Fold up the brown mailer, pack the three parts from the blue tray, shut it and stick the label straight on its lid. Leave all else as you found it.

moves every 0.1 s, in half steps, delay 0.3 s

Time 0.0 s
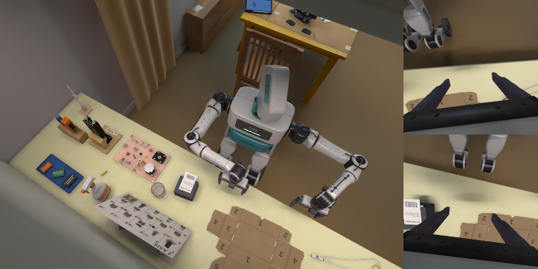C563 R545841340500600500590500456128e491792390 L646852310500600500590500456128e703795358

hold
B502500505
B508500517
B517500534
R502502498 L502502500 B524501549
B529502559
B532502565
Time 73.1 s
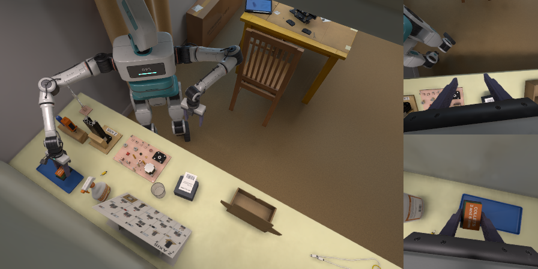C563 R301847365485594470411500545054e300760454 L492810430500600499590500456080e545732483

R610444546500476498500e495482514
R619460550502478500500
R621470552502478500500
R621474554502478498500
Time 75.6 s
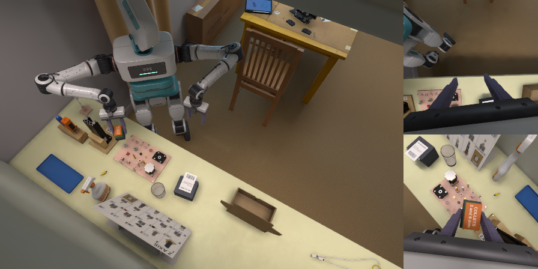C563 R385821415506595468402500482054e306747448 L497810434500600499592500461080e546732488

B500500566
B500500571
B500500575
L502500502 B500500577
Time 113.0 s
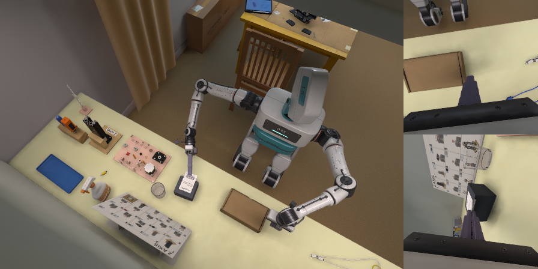C563 R486859364500526403510596526000e506808493 L598844291500600501587501450000e666772323

R500496500
R500484500e502496506
R500468500
R504458502
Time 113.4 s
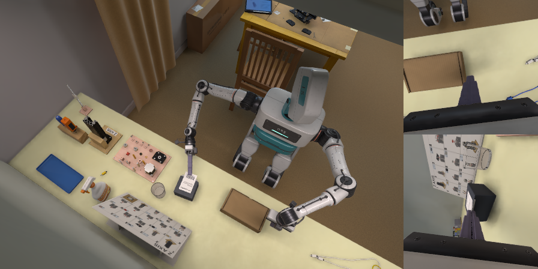C563 R486859364500526403510596526000e507812495 L598844291500600501587501450000e666772323

R516450499498502498500
R545450484492506492500
R572458468487510489500
R594470455489512487500
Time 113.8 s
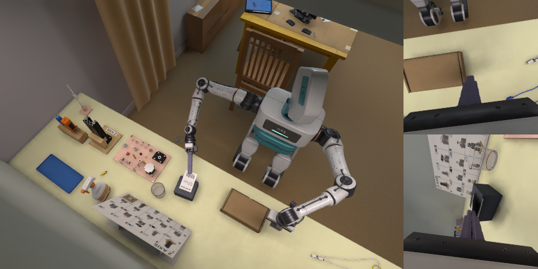C563 R487852364500526403510596526000e507807496 L598844291500600501587501450000e666772323

R608484449491512484500
R613492446495508486500
R615496444501506490500
R615500444506504494500
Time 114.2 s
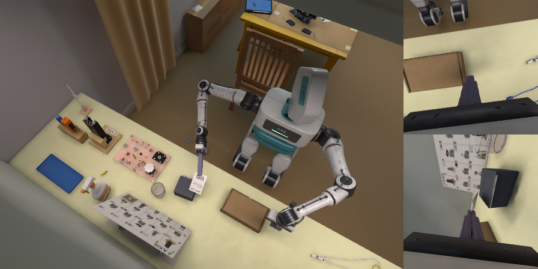C563 R504844357495519402520596518000e510816498 L598844291500600501587500450000e666772323

R615502446508500500500
R614502448508500504500
R613502446508500508500
R613502446507502512500
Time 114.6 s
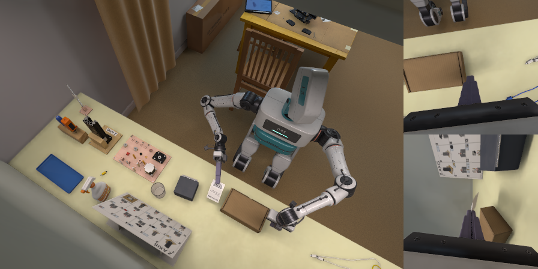C563 R530843345491521403527595518000e515839485 L598844291500600500587500450000e666772323

R610504448507502516500
R598510453505504514500
R580516460503504512500
R555524471
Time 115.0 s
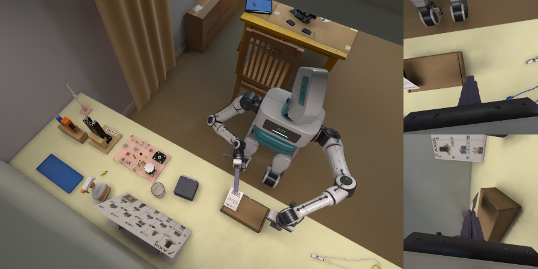C563 R555844333488525404520595522000e527858460 L598844291500600501587500450000e666772323

R533524482500500502500
R516516493 L500500500
hold
R500502500
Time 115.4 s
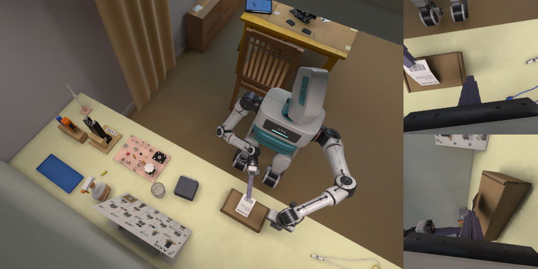C563 R571848326484526405514596524000e543866444 L598844291500600501587500450000e666772323

hold
hold
L496500502
R498496492 L480502509
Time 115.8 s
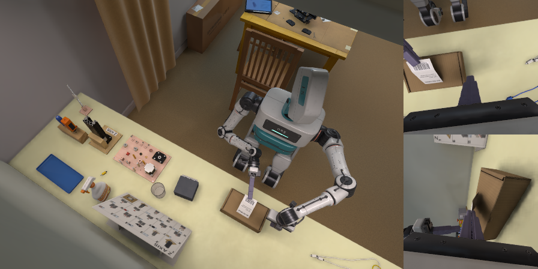C563 R572849325484526405514596524000e544867444 L598844291500600501587501450000e666772323

R495494482 L459506518
R495500482 L433510527e437504513
R495508488 L416510534e419504522
R498520500 L402510539498500500500
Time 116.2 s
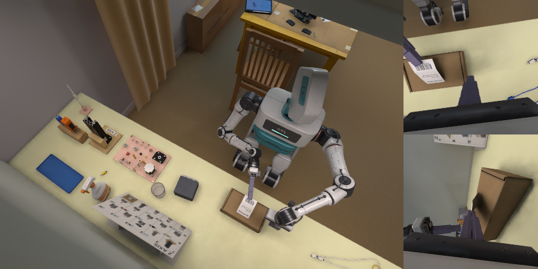C563 R572848324484526405514596524000e544867443 L595844292500600501587501450000e665772323

R503530510 L398516541
R505534512 L406532543
R504528510 L422546538
R502516506 L457558522
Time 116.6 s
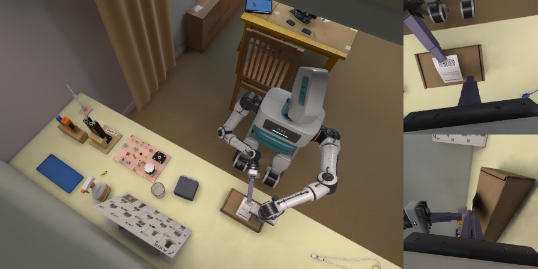C563 R571851322484526405514596524000e544866442 L576847300500600500587500450000e648774327

L488562509
L500548500e500516496
R500500500500500500516 L500530500
R500498500 L500520500
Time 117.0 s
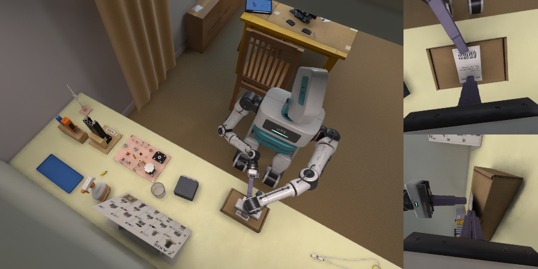C563 R572856324484526405514596524000e545868447 L562858306501600500587500450000e632783335

R502496500
R502494502
R500496504
R498500506
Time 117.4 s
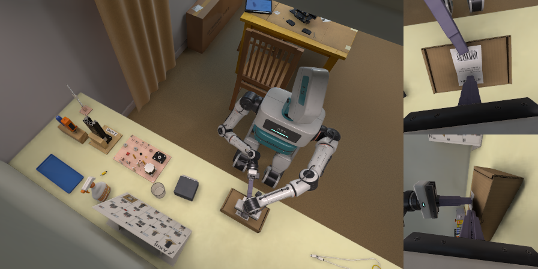C563 R572856324484526405514596524009e545868447 L563861306500600500587500450000e632785334

R501500514
R506494532
R504490548502500500500 L500516502
R484484547512498497500 L506494510
